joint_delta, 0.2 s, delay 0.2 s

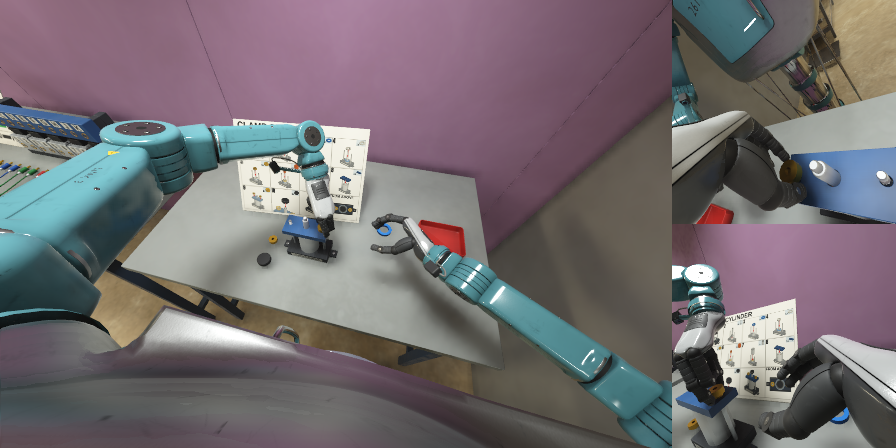R joints 28 39 -61 106 18 -12 85, 426 -6 155, 2 87 -50, 98 9 19, 46, tips 15 16 124, 21 77 125, 4 77 125. L joints 78 28 -95 71 119 -82 -106, 427 139 144, 0 -1 -100, 79 62 -1, 20, tips 15 -23 125, 15 -72 126, 6 -43 74. Torso joints 438. Base. Head 14 54. Camera 102 18 634, 57 14 -81, 25 -97 0

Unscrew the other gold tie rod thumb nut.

R500500500501500499500499t500500500i500500500m500500501 L546346410406408306101499t500500500i501500500m500500500 B500500500
